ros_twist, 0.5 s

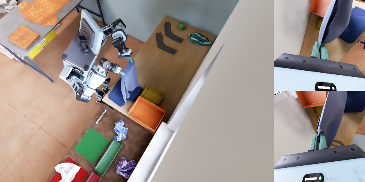R 521 -130 509, 53 20 -82, -85 21 -49, 7. L 539 8 510, 50 -11 -86, -86 2 -51, 6. Base. Camera 893 -707 1725, -16 36 -92, 94 34 -3

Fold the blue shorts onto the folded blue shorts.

right_twist: {linear: {x: 0.048, y: 0.002, z: -0.008}, angular: {x: 0.05, y: 0.35, z: -0.11}}
right_gripper: {position: 0.006}
left_twist: {linear: {x: 0.075, y: -0.001, z: -0.010}, angular: {x: 0.04, y: 0.36, z: -0.25}}
left_gripper: {position: 0.004}
cmd_vel: {linear: {x: 0.000, y: 0.000}, angular: {z: 0.000}}
